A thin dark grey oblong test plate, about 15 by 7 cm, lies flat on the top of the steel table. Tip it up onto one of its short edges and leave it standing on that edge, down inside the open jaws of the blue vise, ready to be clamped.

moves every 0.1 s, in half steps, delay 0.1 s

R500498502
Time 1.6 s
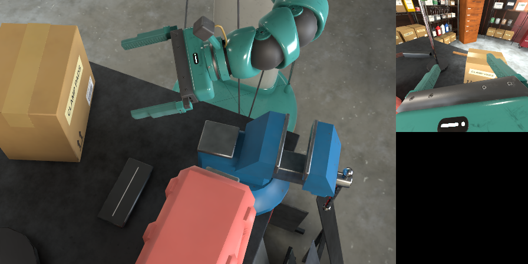C559 R470660369403521490484473595110e536655430

R500502502500500498500
R500510500501498492500
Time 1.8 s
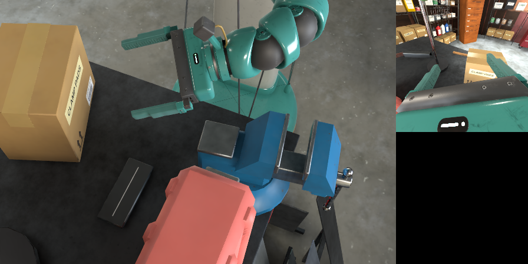C559 R470660368403521489484473595110e536655430

R498520498503494484500
R495532493506490476500
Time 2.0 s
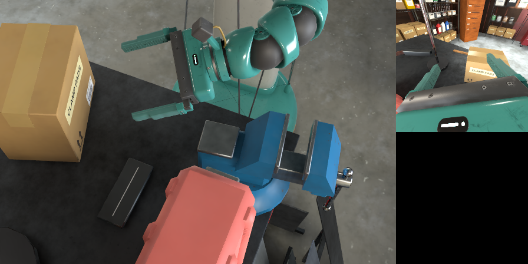C559 R470662368404525489482473595110e536655430

R497542490507486470500
R497548490509486469500
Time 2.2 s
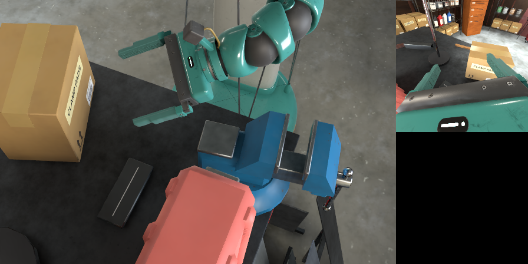C559 R470666367407534485475473593110e535652431

R497550490509484467500
R497552490507484467500
